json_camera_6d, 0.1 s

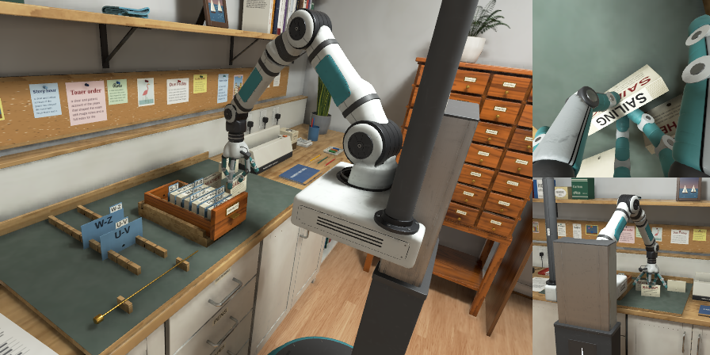R -116 2 1297, -3 94 35, -90 -17 39, 16, tips 0 -16 146, 105 -34 136, 7 14 146, -8 14 146, -104 -34 136. Base. Camera 1410, 10 -92 -39
{"arm": {"position": [-0.116, 0.002, 1.297], "rotation": [-0.429, 0.309, -0.849, -0.903, -0.173, 0.393], "gripper": 0.016, "thumb": [0.000, -0.016, 0.146], "index": [0.105, -0.034, 0.136], "middle": [0.007, 0.014, 0.146], "ring": [-0.008, 0.014, 0.146], "little": [-0.104, -0.034, 0.136]}, "base": [0.000, 0.000, 0.000]}

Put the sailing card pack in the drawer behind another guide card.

{"arm": {"position": [-0.111, -0.021, 1.286], "rotation": [-0.429, 0.309, -0.849, -0.903, -0.173, 0.393], "gripper": 0.001, "thumb": [0.000, 0.009, 0.128], "index": [0.099, -0.032, 0.140], "middle": [-0.002, -0.007, 0.132], "ring": [0.001, -0.005, 0.132], "little": [-0.098, -0.032, 0.140]}, "base": [0.000, 0.000, 0.000]}
